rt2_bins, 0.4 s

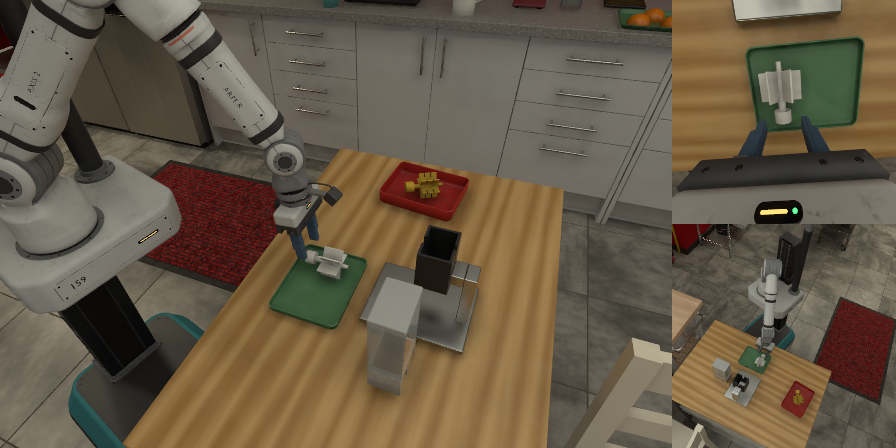R 448 308 72, 10 2 -99, 26 -96 0, 48. Camera 918 -139 707, -49 56 -67, 78 62 -5

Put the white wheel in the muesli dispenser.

0 131 129 100 128 128 128 143
